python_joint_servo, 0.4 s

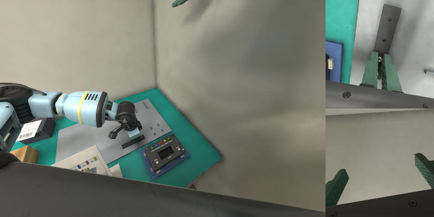R joints 161 2 -137 66 -27 19 -95, 632 53 1461, 76 56 -33, -17 -33 -93, 110. L joints 101 43 -112 114 -102 69 -158, 396 194 891, 1 0 -100, 79 61 0, 8. Torso joints 492. Base. Camera 127 11 1418, 69 9 -71, 14 -99 0
right.servo_j([2.811, 0.032, -2.388, 1.155, -0.465, 0.336, -1.665])
right.gripper.move(0.110)
left.servo_j([1.767, 0.756, -1.952, 1.997, -1.783, 1.208, -2.766])
left.gripper.move(0.008)
torso.move(0.492)
base.move(0.000, 0.000, 0.000)

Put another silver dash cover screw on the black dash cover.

left.servo_j([1.827, 0.778, -1.913, 2.040, -1.718, 1.267, -2.770])
left.gripper.move(0.000)
